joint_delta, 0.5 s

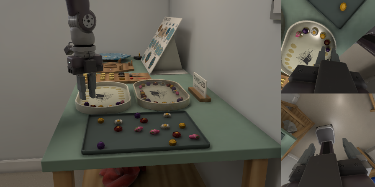R joints -17 13 17 127 0 24 17, 333 -106 234, 0 0 -100, 0 -100 0, 94. L joints 68 26 61 83 1 10 -99, 180 483 52, 1 1 -100, -50 -87 -1, 21. Torso joints 813. Base. Camera 708 -193 304, -43 86 -28, 89 45 -1

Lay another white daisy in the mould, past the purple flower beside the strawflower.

L340514477487501524620513
